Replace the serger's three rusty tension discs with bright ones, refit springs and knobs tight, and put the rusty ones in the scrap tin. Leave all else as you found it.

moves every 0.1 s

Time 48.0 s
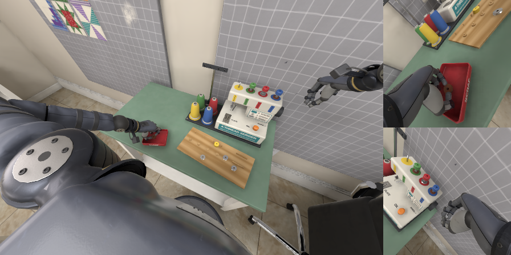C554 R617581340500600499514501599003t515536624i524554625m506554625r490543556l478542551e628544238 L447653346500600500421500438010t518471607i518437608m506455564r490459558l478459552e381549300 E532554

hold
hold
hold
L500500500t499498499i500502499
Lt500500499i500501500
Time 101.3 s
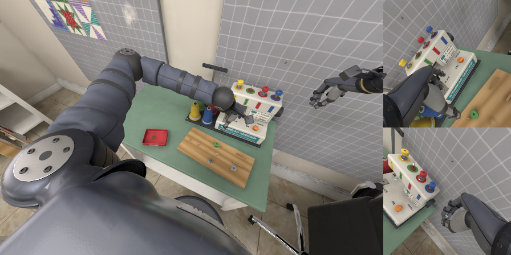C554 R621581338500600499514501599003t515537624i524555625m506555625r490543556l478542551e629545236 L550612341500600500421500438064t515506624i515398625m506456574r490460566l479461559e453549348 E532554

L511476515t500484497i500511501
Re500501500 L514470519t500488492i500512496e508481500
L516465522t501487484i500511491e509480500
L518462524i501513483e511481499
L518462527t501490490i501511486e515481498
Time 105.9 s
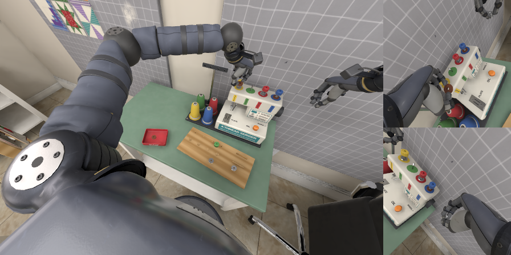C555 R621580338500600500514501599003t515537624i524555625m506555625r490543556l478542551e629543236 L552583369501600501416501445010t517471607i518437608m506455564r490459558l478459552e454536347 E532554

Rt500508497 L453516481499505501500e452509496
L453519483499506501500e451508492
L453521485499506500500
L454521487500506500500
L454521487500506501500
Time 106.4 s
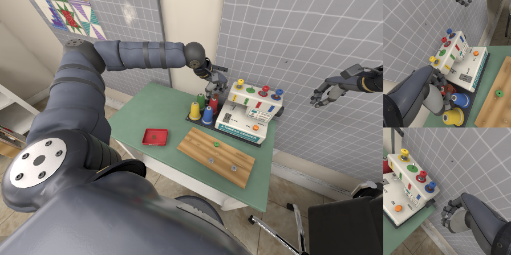C555 R621580338500600499514501599003t515537624i524555625m506555625r490543556l478542551e629543236 L526593361500600501411501454010t517471607i518437608m506455564r490459558l478459552e427541342 E532554

L454522487499506501500
L454521487499506500500
L454521487499506500500
L454521487500506500500
L454521487500506500500
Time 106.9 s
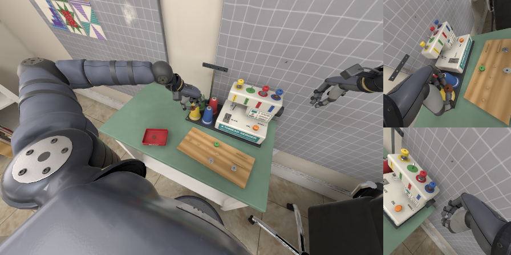C555 R621580338500600499514501599003t515537624i524555625m506555625r490543556l478542551e629543236 L500605354500600500406501465010t517471607i518437608m506455564r490459558l478459552e403546328 E532554

L454521486499506501500
L454521487499506501500
L454521487500506500500
L454521487500506500500
L454521487500506500500
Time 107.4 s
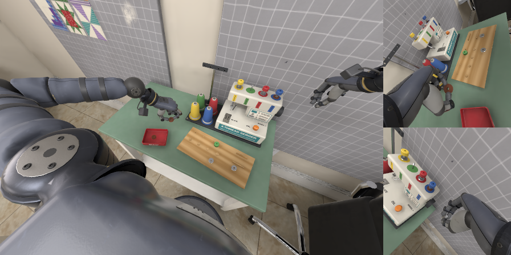C554 R621580338500600499514501599003t515537624i524555625m506555625r490543556l478542551e629543236 L475617347500600500403500476010t517471607i518437608m506455564r490459558l478459552e386546308 E532554

L455522487500505500500
L456523488500505500500e485497469
L459528489500505501500e489500477
L466536491500504501500e494501489
L476542493500504500500e501501504
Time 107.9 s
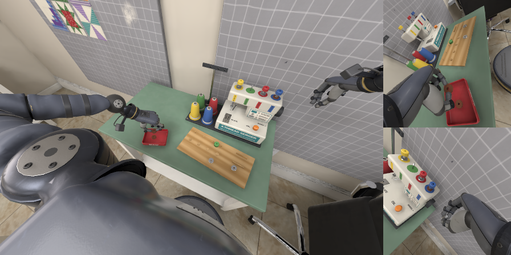C554 R621580338500600500514500599003t515537624i524555625m506555625r490543556l478542551e629543236 L453633341500600500401500484010t517471607i518437608m506455564r490459558l478459552e379545294 E532554

L486545496e506505516
L494541499500502501500e510505522
L499532500e511504523
L500523500e510502518
L499515499
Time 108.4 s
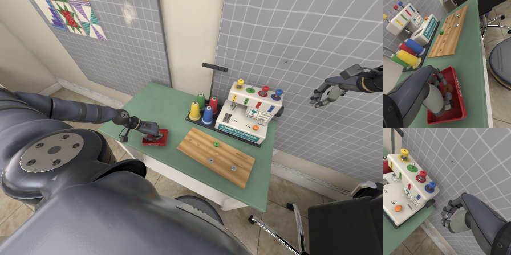C555 R621580338500600499514501599003t515537624i524555625m506555625r490543556l478542551e629543236 L450652340500600500401500486010t517471607i518437608m506455564r490459558l478459552e383547304 E532554

L500508500
L500504500
hold
hold
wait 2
Lt500498499i501504499r500499500
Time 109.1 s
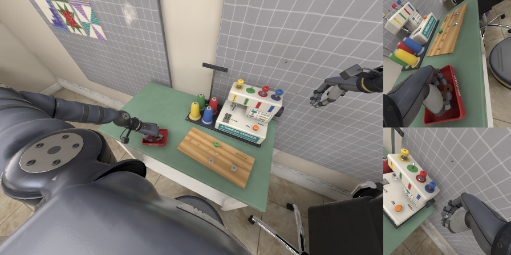C554 R621580338500600499514501599003t515537624i524555625m506555625r490543556l478542551e629543236 L450653340500600500401500486010t517471607i518437608m506455564r490459558l478459552e384548306 E532554

Lt500499500i500501500
L501495500t500501500i500499500r500501500
L501489500t500502500i500498500r500501500
L500479499t500504500i500496500e493492488
L503471498t499506500i499493500m500500502r500500501l500501501
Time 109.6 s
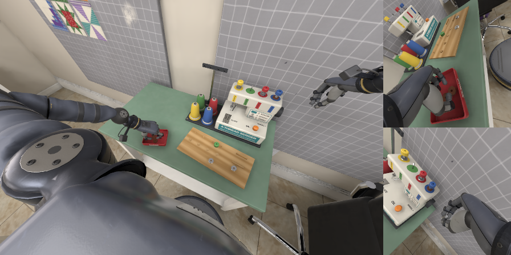C555 R621581338500600499514501599003t515537624i524555625m506555625r490543556l478542551e629544235 L451647340500600500401500486014t517474607i518434608m506455564r490459558l478459552e383547303 E532554

L515471494t499507500i499492499m500501505r500500503l501502503
L529476489t499504499m500500506r500501504
L540486485m500500506l501501505
L546496482m500500505r500500502
L548500481r500500502l500500503
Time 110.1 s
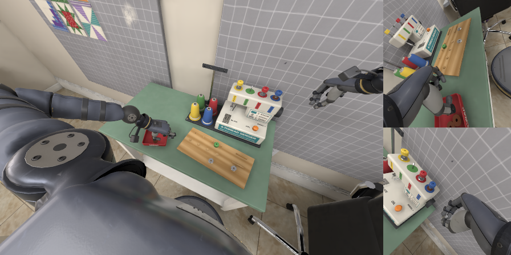C554 R621581338500600499514501599003t515537624i524555625m506555625r490543556l478542551e629544235 L470639332499600500401499487022t516479606i517427607m506456573r490460562l479461558e384546305 E532554

L548500482r500500502l500500502
L548500481m500500501r500500502l500500502e522518530
Rt500507498m500495497 L548500481r500500502e525521531
L547499482r500500502e531521532
L548499482
